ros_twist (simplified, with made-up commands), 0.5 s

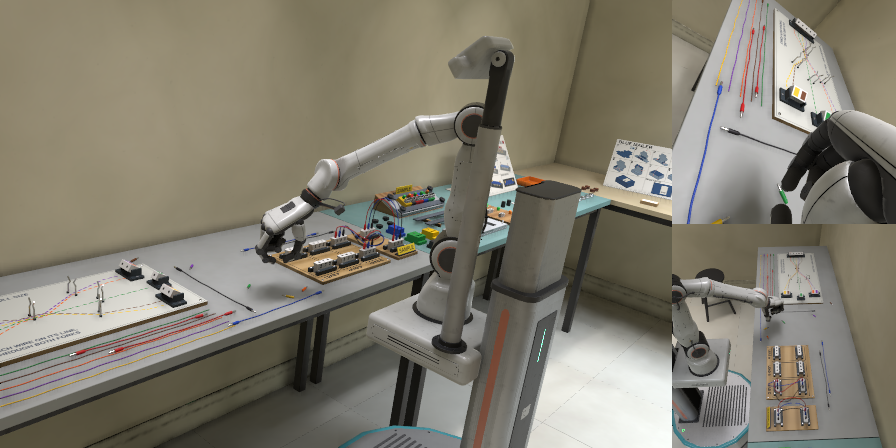R 448 277 95, 10 -7 -99, 42 91 -2, 6, tips 24 47 155, 25 87 157, 9 61 105, -14 57 94, -30 56 85. Base. Camera -763 1511 785, 61 -73 -31, -74 -66 12

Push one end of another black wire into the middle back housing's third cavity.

twist: {linear: {x: -0.005, y: 0.116, z: -0.011}, angular: {x: 0.13, y: 0.42, z: 0.53}}
gripper: {position: 0.005}
thumb: {thumb_x: 0.000, thumb_y: 0.000, thumb_z: 0.000}
index: {index_x: 0.000, index_y: 0.000, index_z: 0.000}
middle: {middle_x: 0.000, middle_y: 0.000, middle_z: 0.000}
ring: {ring_x: 0.000, ring_y: 0.000, ring_z: 0.000}
little: {little_x: 0.000, little_y: 0.000, little_z: 0.000}
cmd_vel: {linear: {x: 0.000, y: 0.000}, angular: {z: 0.000}}
